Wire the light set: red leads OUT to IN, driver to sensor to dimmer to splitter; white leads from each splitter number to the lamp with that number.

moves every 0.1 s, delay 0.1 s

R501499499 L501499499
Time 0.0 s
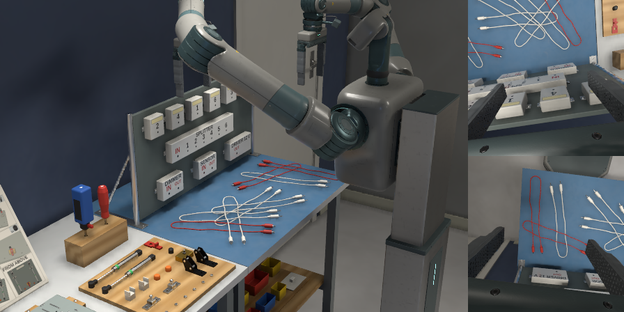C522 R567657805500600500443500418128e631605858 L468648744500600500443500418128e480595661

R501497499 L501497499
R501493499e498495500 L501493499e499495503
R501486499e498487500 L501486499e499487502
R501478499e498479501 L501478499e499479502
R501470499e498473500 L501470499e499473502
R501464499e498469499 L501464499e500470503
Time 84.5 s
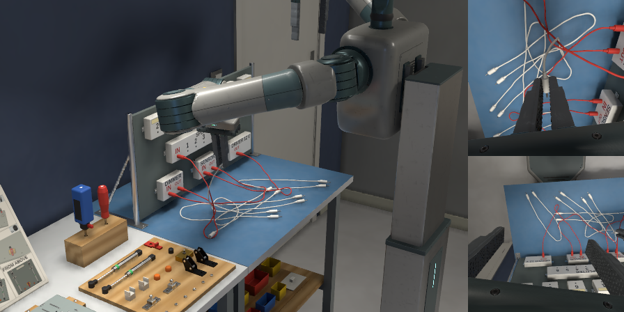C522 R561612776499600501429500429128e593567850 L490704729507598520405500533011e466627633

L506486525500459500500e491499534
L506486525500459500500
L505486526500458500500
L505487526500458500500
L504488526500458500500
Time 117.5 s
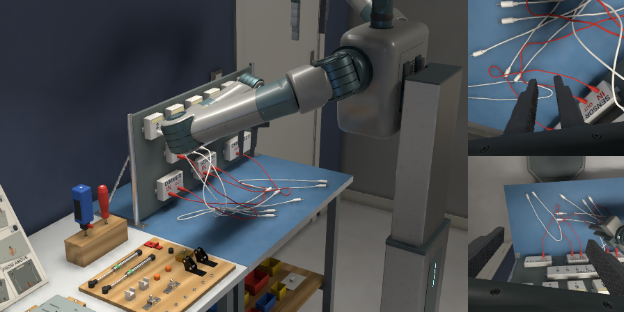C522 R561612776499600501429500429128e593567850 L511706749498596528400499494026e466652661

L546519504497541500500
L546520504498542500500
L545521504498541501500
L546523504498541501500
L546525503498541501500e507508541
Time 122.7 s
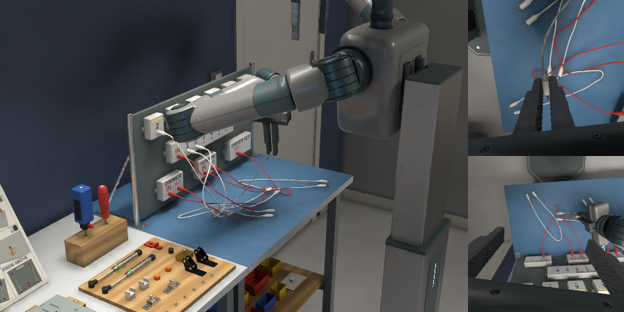C522 R561612776499600501429500429128e593567850 L530704753507598519405500532011e467650681

L467456500501458500500
L466456500501458500500
L465457500500458500500
L465457501500458501500e490456499
L463458502500458501500e491451499
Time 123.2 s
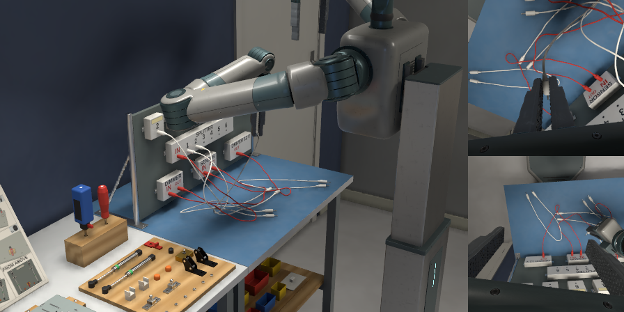C522 R561612776499600501429500429128e593567850 L517687753496598521403501478011e464640679

L461459504500458501500e492441498
L457462506500459500500e495450497
L451467510500459500500e497458497
Re499502502 L445479517501465501500e498464496
L440498526501476501500e500480500
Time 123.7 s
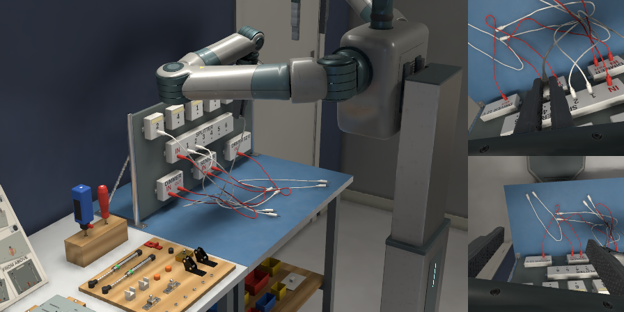C522 R561613776499600501429500429128e593568850 L501672755485598515429500429011e461621679

L441515531e500497501
L448523531e501508506
L460521525
L476513515
L489507507
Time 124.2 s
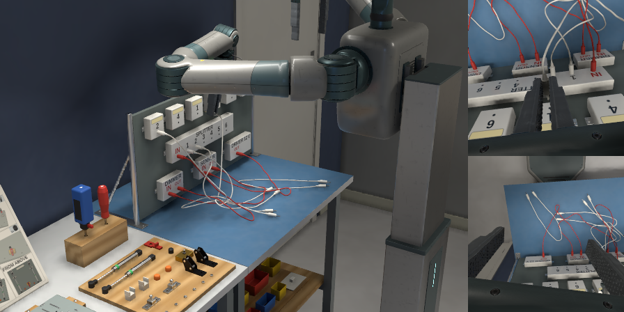C522 R561612776499600501429500429128e593568850 L479675766482598512446500416011e461618680

hold
L500500500
L501499499500500500500
hold
hold
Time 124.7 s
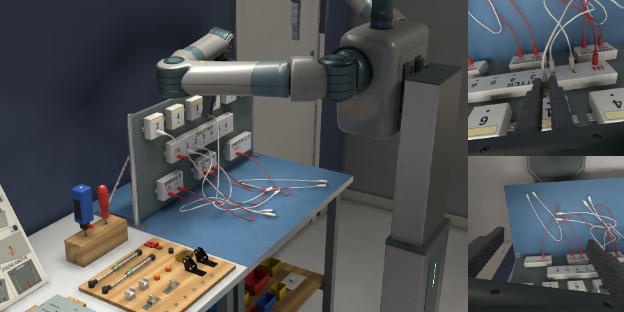C522 R561612776499600501429500429128e593567850 L476677768481597512445500416011e461619680

L499499502
L497499504
L494499506
L492499506
L491499506
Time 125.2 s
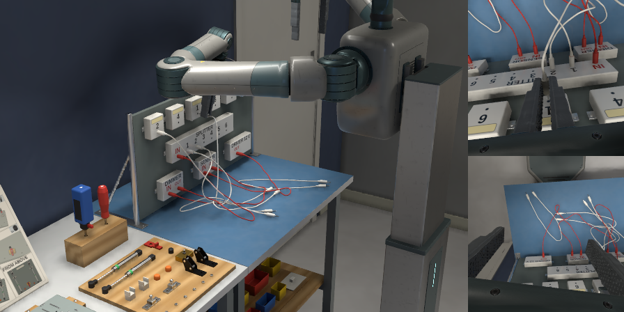C522 R561612776499600501429500429128e593568850 L475677769482598512446500416011e461619681

L490499506
L491498506
L490498507
L491498507
L489498507
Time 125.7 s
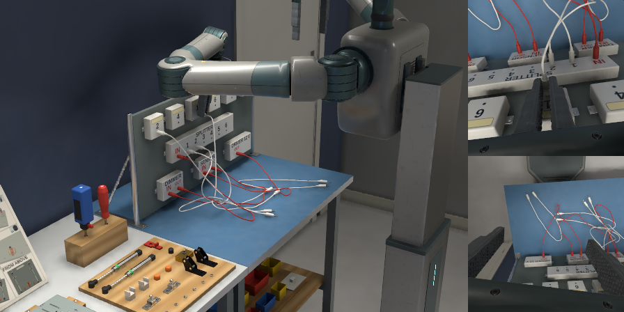C522 R561612776499600501429500429128e593568850 L473677771483598511445500416011e461619682

L489498508
L489498508
L491498506
hold
L495498503
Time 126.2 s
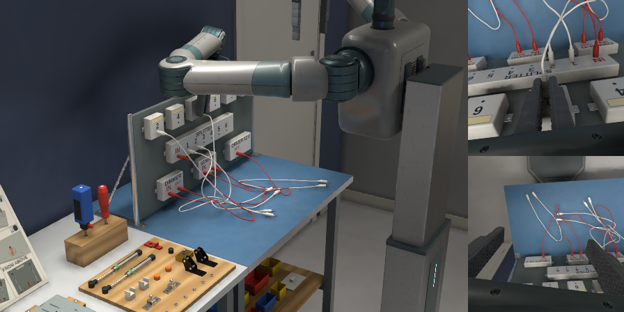C522 R562612775499600501429500429128e593568850 L472677771484598510445500416011e461619683

L498499501
L499499501
hold
hold
hold
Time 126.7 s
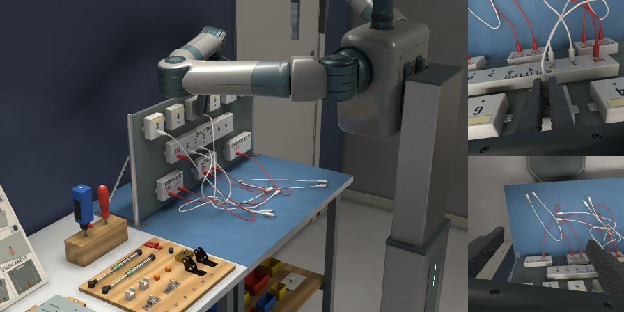C522 R561612776499600501429500429128e593568850 L472677771483598511446500416011e461619683

L501499499500500500500
hold
hold
hold
hold
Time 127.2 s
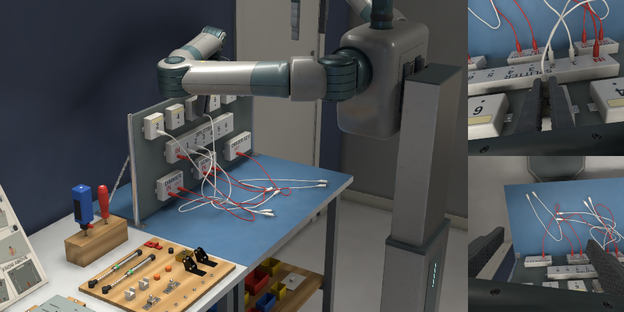C522 R561612776499600501429500429128e593568850 L472677771483598511446500416011e461619682

hold
hold
hold
L501499499500500500515
hold
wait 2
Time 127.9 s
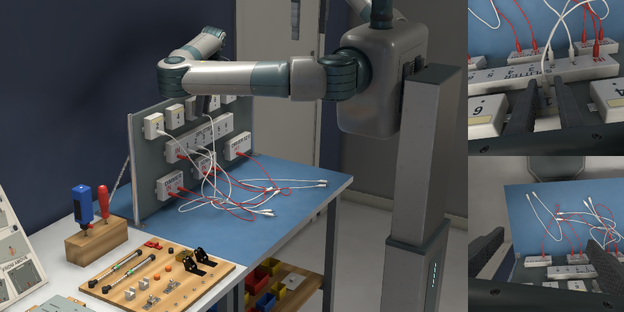C522 R561612776499600501429500429128e593567850 L472677771483598511446500416026e461619682

hold
L504493498501500501500
L507484496501500502500
L519475488
L534470478501501501500
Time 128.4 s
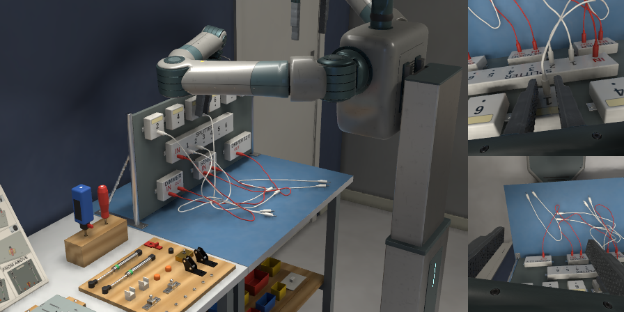C522 R561612776499600501429500429128e593568850 L472676771483598511446500416026e461618682

L545479471501508501500
L549495468501520501500
L546512468501530501500
L540523472501537501500
L534528476501540501500e498519469
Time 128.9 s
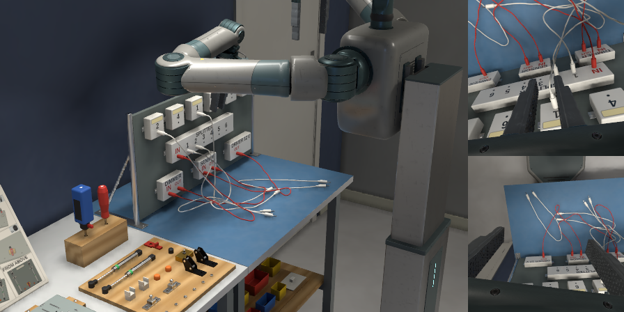C522 R561612776499600501429500429128e593568850 L487670762482597516433500426026e461616676

L530530478501541501500
L528531480502541501500
L527531481502541500500
L526531482502541500500
L525532483502541500500
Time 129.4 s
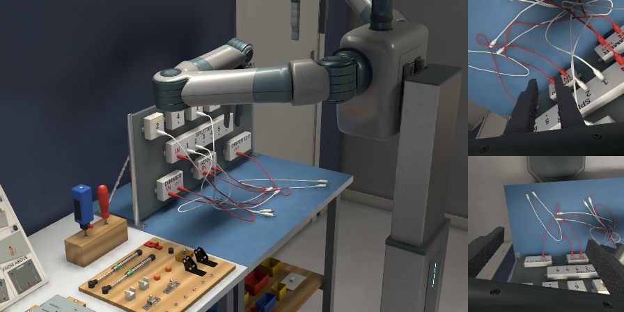C522 R561612776499600501429500429128e593568850 L498682753492596525404500470026e460624664

L523532484503541500500
L523532484503541500500e505518473
L523532484503541499500
L523533484502541499500
L523534485502541499500
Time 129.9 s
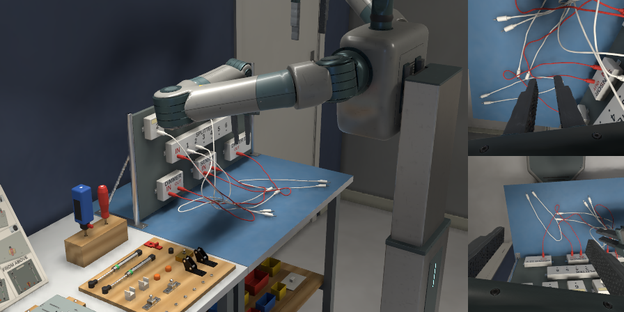C522 R561612776499600501429500429128e593568850 L507694747507596528403500525026e462632654

L522535484502541499500
L522535485502541498500
L522537484502541498500
L522539484502541498500
L522541484502541498500
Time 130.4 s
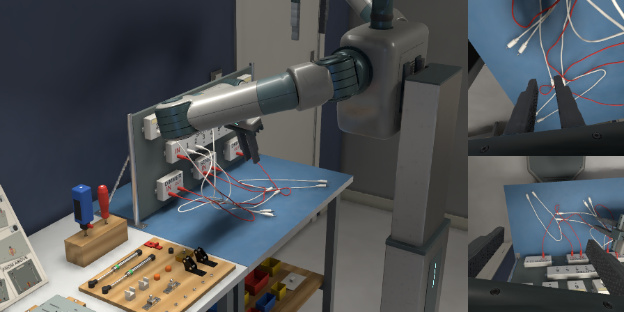C522 R561612776499600501429500429128e593568850 L515708741524595522430501571026e464639650

L522546485502541498500e503520514
L522551485501540498500e503522519
L519553487501535498500
L515552489501528499500
L510541492501518499500
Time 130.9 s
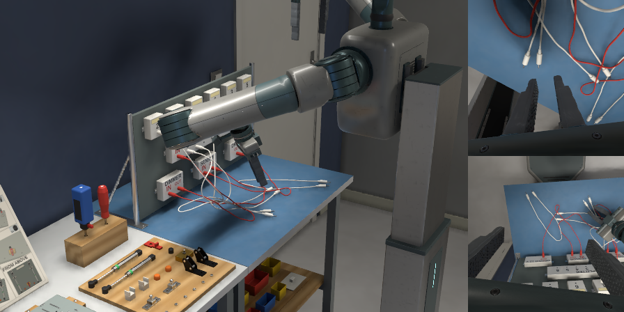C522 R561612776499600501429500429128e593568850 L523727735535593508476501597026e465647655

hold
L503511498500504500500
hold
hold
hold
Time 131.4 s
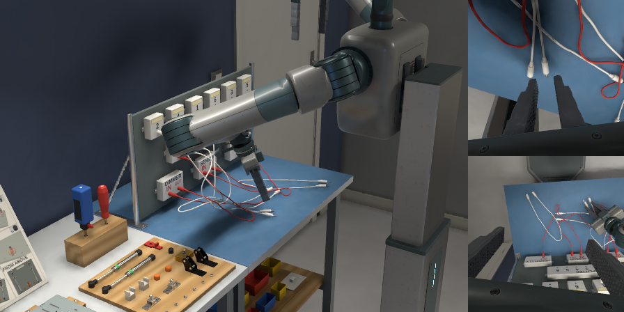C522 R561612776499600501429500429128e593568850 L526737733537593503492500600026e467652657

hold
hold
L501509500500501500495
L502519501500502500500
L502528501
L502529501500502500500
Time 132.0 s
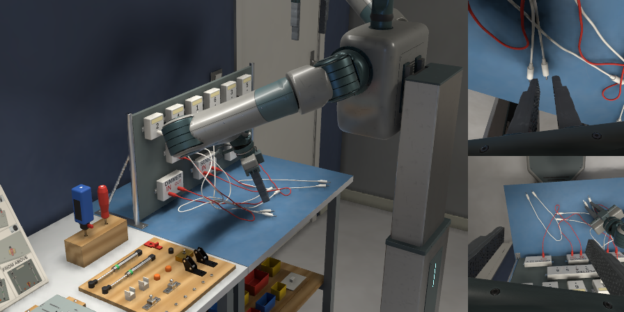C522 R561612776499600501429500429128e593568850 L526739734537593502493501600021e467654658

L501526500
L501520500
L502513500
L501507500
hold
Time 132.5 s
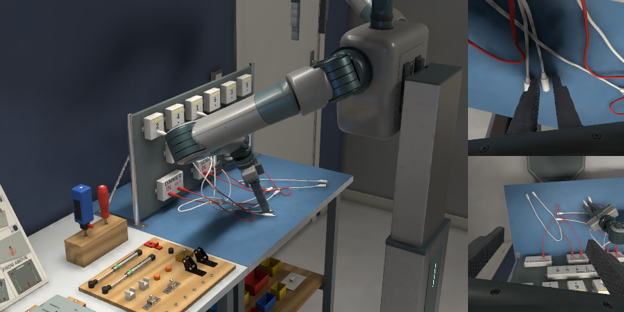C522 R561612776499600501429500429128e593568850 L526749734537593501495501600021e469659659

hold
hold
hold
L501499499500500501479
hold
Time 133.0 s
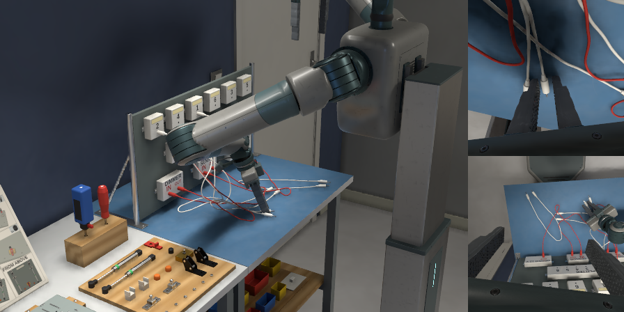C522 R561612776499600501429500429128e593568850 L526750734537593501495501600021e469659660

hold
hold
L501489501500498500500
L500472504500493500500
L498456508500484500500e492479490
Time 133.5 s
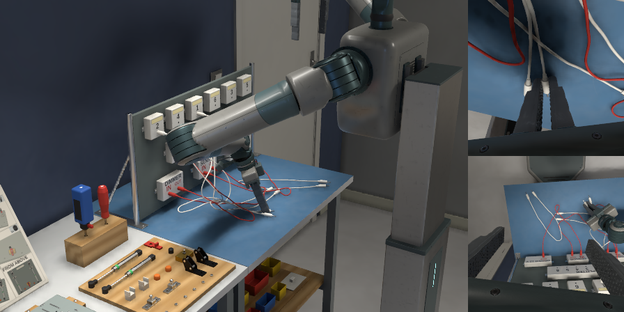C522 R561612776499600501429500429128e593568850 L526749734536593501494501600011e469659659

L496446513500474499500e492476485
L494447516500467499500e493478482
L493451518501462499500
L493458519501460499500
L493462520501459499500
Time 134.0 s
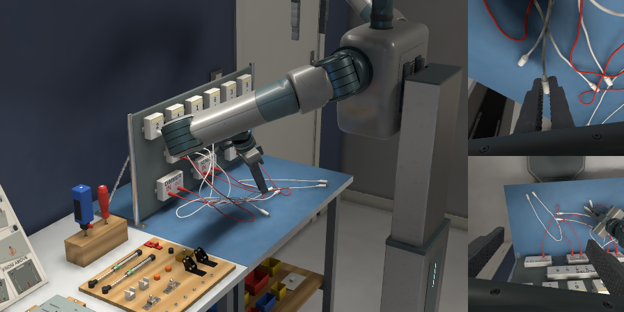C522 R561612776499600501429500429128e593568850 L524732739534593513463500593011e467652654

L492466521500459499500
L492469520500459499500
L493471520500459500500
L493473520501458500500
L493474521501458500500
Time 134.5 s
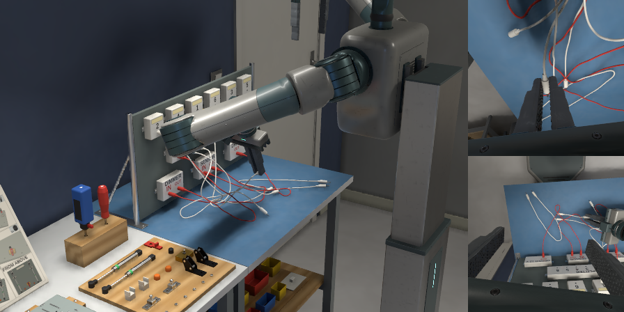C522 R561612776499600501429500429128e593568850 L520719746523593529420501560011e466650651

L492475521501458500500
L492476521501458500500
L492476521501458500500
L491476521501458500500e500506540
L490477521501458500500
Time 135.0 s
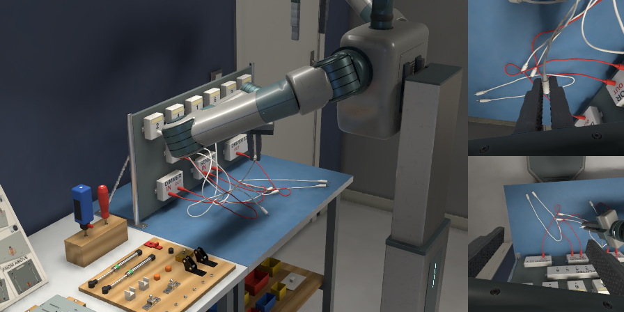C522 R561612776499600501429500429128e593568850 L517709755504593538400500509011e467654660

L489477521501459500500
L489478522501459500500
L487479523500459501500e506501556
L486481524500458501500e503485558
L481483527500458501500e498465556
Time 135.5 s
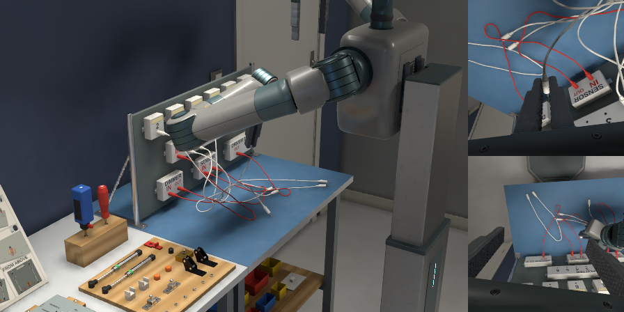C522 R561612776499600501429500429128e593568850 L512701763483592535411501455011e468656678

L474487531501459501500e496451551
L464497535501466501500e495448539
L453511537501477500500e496464520
L449521536e498483507
L451524531e499498498
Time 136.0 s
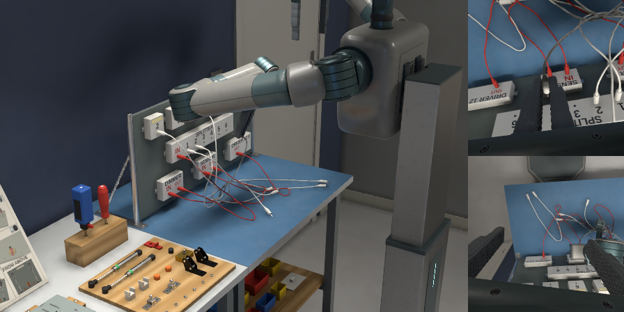C522 R561612776499600501429500429128e593568850 L501698776468592522442500418011e467641697

L462520523
L477512513
hold
hold
hold
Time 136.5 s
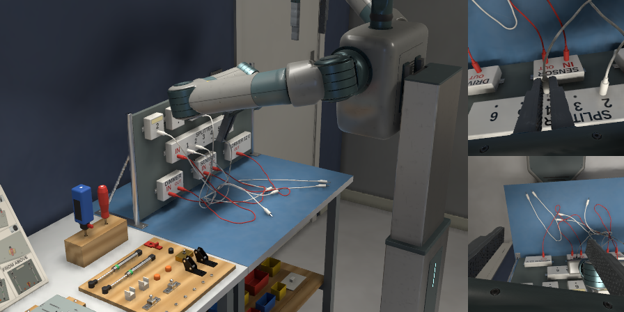C522 R561612776499600501429500429128e593567850 L488705784468592521446501416011e467640697

hold
hold
L499500500
L498500501
L497499502
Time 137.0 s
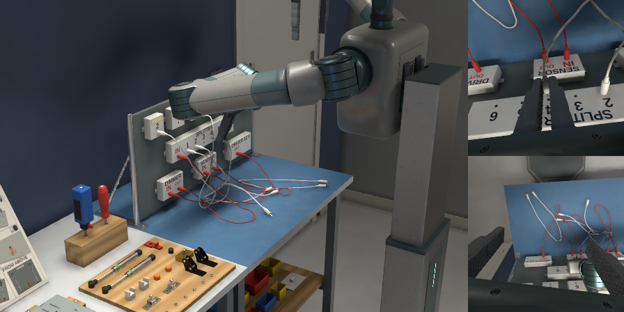C522 R561612776499600501429500429128e593568850 L487706785468592522446501416011e467641696

L496499503
L495499503
L494499503
L494499503
L494498504
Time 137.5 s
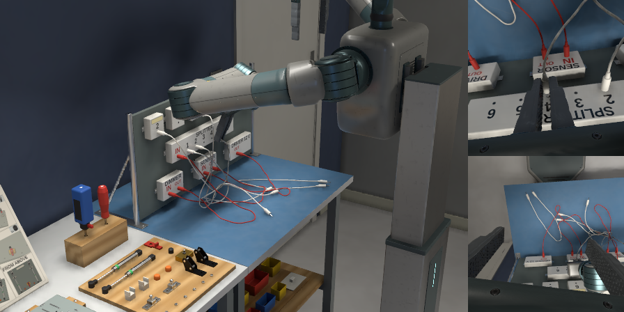C522 R561612776499600501429500429128e593568850 L485706786468592522446501416011e467640697

L494498504
L494498504500500501500
L494498504
L493497505
L492497505
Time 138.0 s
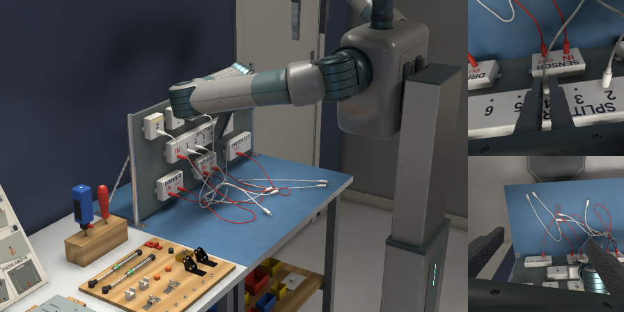C522 R561612776499600501429500429128e593568850 L483706787468592521446500416011e467640697

L490497506
L490497506
L490496507
L489496507
L500500500500500500500
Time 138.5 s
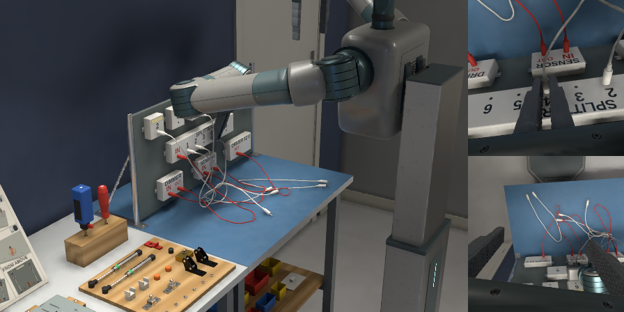C522 R562612775499600501429500429128e593568850 L483706788469593520445500416011e468640698

L500499500502500502500
L500499500502500502500
hold
hold
hold
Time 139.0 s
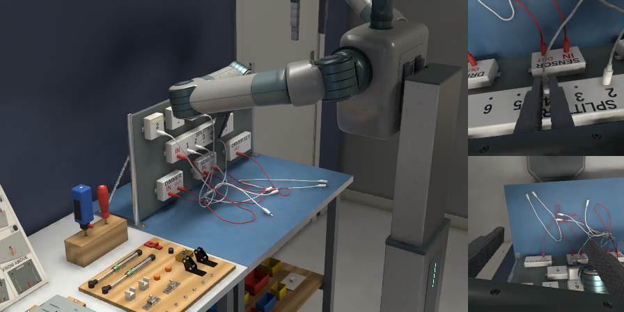C522 R561612776499600501429500429128e593568850 L483706788469593520445500416011e467640698

L501499499500500500500
hold
hold
hold
hold
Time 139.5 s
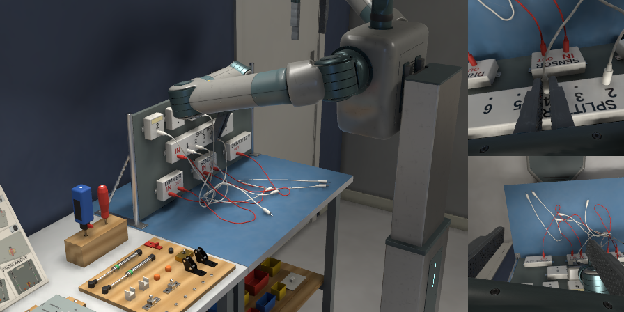C522 R561612776499600501429500429128e593568850 L483706788469593520446500416011e467640698

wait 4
L501499499500500500515
hold
hold
hold
L503494498501500501500
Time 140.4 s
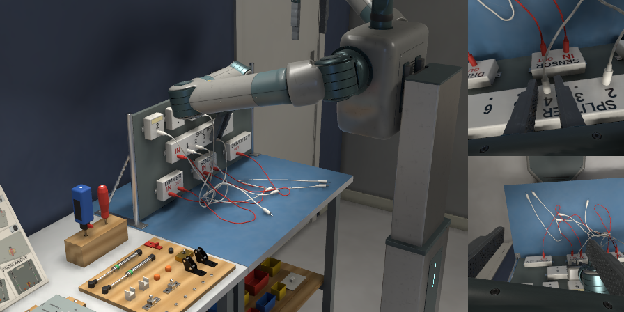C522 R561612776499600501429500429128e593567850 L483706788469593520446500416026e467640697

L508486495502500502500
L519477487
L534471478
L543475470500506500500
L545484465499517499500e494491484
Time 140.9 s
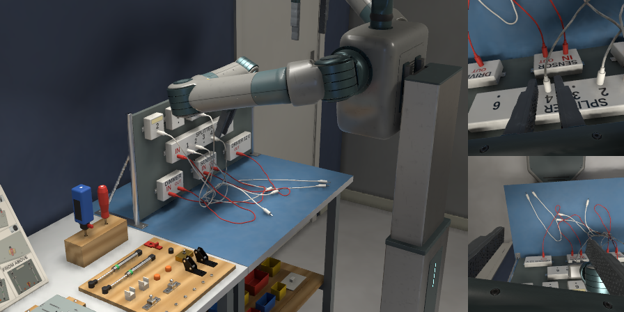C522 R561612776499600501429500429128e593568850 L489699784467592522445501416026e467639697

L539496465498527499500
L532503467498535498500
L525508471497539498500
L521509474497540498500
L518510476497540498500
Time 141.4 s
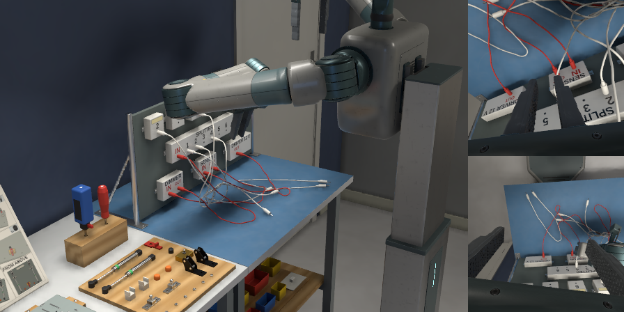C522 R561612776499600501429500429128e593568850 L502698772479593530418500443026e464636687

L517511477498540499500
L516511478498540499500e495493463
L515511479498540499500
L514511479497540499500
L514511480497540500500
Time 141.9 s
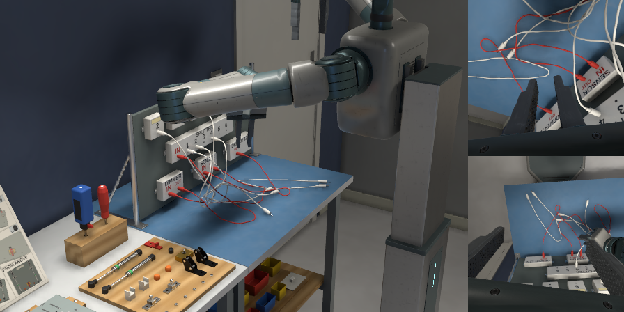C522 R561612776499600501429500429128e593568850 L508703764498594534400500493026e462635673

L513511480498541500500
L513511480498541500500
L512511480498541501500
L512511481498540501500
L512511481498540502500
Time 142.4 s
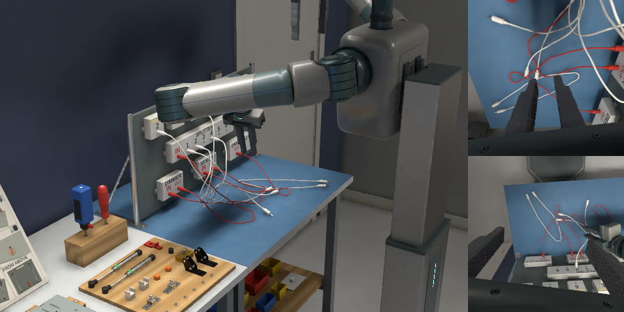C522 R561612776499600501429500429128e593568850 L512707756514595527411500545026e461632665

L512512481498540502500e499493504
L512512481498541502500
L512513481498541502500
L511513481499541502500
L511514481499540502500
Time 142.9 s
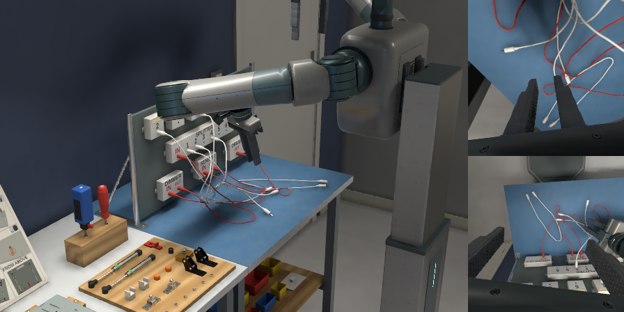C522 R561612776499600501429500429128e593568850 L517712749523596514447500585026e461630666

L511514481499540502500
L512515481499540502500
L512516481500540503500
L511518480500540503500
L511519481500541503500e501503519
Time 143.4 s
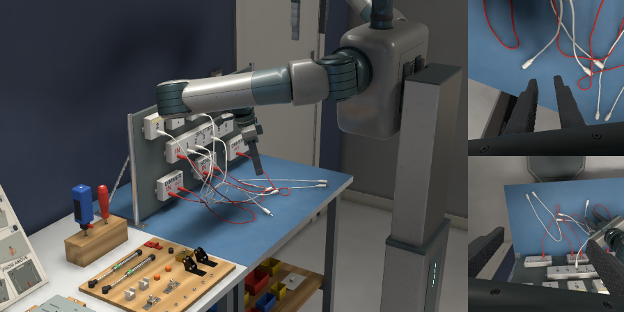C522 R561612776499600501429500429128e593568850 L521718742524597501497500600026e461631671

L511521480500541502500e502504520
L511523481500540502500
L511527481501540502500
L510532483501536502500
L509536485501529502500
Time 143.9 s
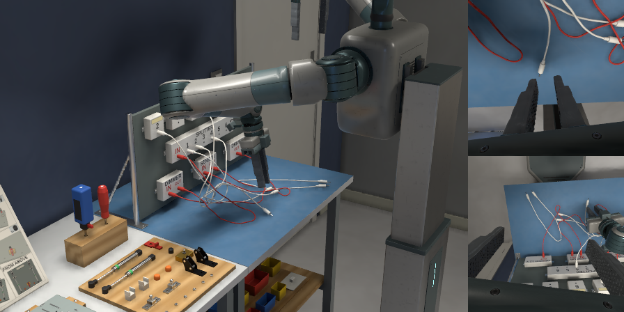C522 R561612776499600501429500429128e593568850 L524728735518598489549500587026e462634678

L506532489501520501500
L504522494501512501500
L502511497
hold
hold
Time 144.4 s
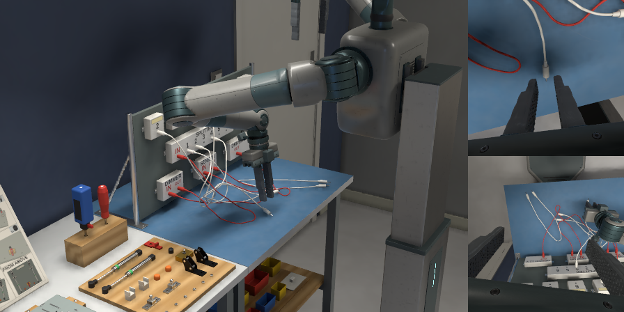C522 R561612776499600501429500429128e593568850 L526737731514598487568500573026e464640682

hold
hold
L501506500504503505500
L500514500508505509500
L501522501512508512500
L501526501513508512500
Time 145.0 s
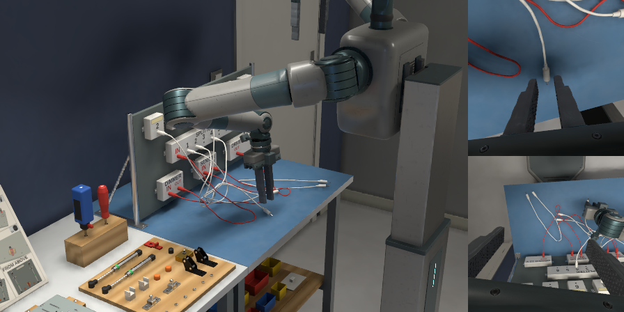C522 R561612776499600501429500429128e593568850 L526740731509599491570500571026e464641682

L501526501511507509500
L502522501507504506500
L501515501
L501508500502501502500
hold
